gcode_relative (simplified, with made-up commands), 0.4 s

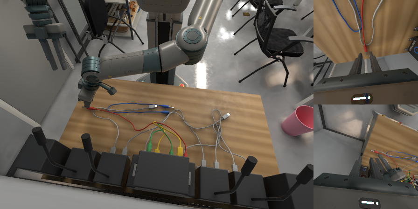R 500 -402 201, 42 7 -91, -17 99 0, 30. L 582 -290 68, -2 -42 -91, 100 -5 0, 27. Base. Camera 933 81 693, -52 -7 -85, -13 99 0

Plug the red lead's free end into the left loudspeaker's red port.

T2 G91 G1 X-0.4 Y-9.0 Z-33.9 A-0.1 B0.2 C-0.3 S27.1
